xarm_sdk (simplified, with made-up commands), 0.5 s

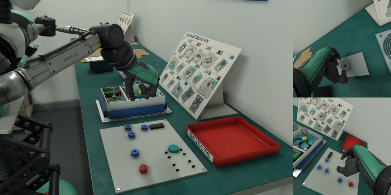R 460 -279 162, -2 28 -96, 100 3 -1, 15, tips 15 26 125, 15 68 125, 6 44 74, -10 40 66, -21 39 59. L 579 389 25, -1 -1 -100, -95 -30 1, 25, tips 16 -19 107, 16 -75 109, 6 -43 74, -10 -40 66, -21 -39 59. Base. Camera 288 -856 433, 29 86 -42, 95 -31 2
right.set_servo_cartesian([460.5, -279.0, 162.0, -179.3, -16.1, 91.4])
right.set_gripper_position(129)
right.move_thumb(15.0, 26.0, 124.7)
right.move_index(14.7, 67.7, 125.3)
right.move_middle(6.3, 43.6, 74.3)
right.move_ring(-9.8, 40.1, 66.1)
right.move_little(-21.3, 39.1, 59.3)
left.set_servo_cartesian([578.5, 389.3, 24.9, 179.4, -0.3, -72.6])
left.set_gripper_position(225)
left.move_thumb(15.8, -18.9, 107.4)
left.move_index(16.0, -75.5, 109.1)
left.move_middle(6.0, -43.2, 73.5)
left.move_ring(-9.7, -39.6, 65.6)
left.move_little(-21.4, -39.1, 58.6)
base.move(0.0, 0.0, 0.0)

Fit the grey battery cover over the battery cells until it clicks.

right.set_servo_cartesian([462.7, -301.0, 165.8, -179.6, -17.5, 95.9])
right.set_gripper_position(132)
right.move_thumb(14.8, 25.3, 124.6)
right.move_index(15.2, 67.5, 125.6)
right.move_middle(6.2, 43.7, 74.5)
right.move_ring(-9.8, 40.1, 65.4)
right.move_little(-21.1, 39.2, 59.4)
left.set_servo_cartesian([580.0, 391.7, 23.4, 179.6, -0.1, -72.5])
left.set_gripper_position(270)
left.move_thumb(15.8, -15.4, 107.2)
left.move_index(15.9, -77.9, 107.9)
left.move_middle(6.0, -43.7, 74.4)
left.move_ring(-9.7, -40.6, 65.7)
left.move_little(-21.5, -39.4, 59.3)
base.move(0.0, 0.1, 0.0)
